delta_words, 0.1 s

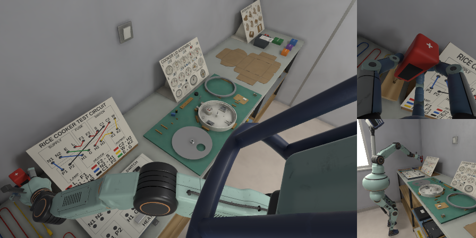R -532 737 341, -74 40 54, 59 0 81, 37, tips 0 -36 147, 11 18 142, -14 17 143. Base. Camera 967, 3 74 67, 100 -4 0

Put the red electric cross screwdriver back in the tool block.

R up 2 tipaway 0 close 15t500512497i502495500m501494499 B500500500
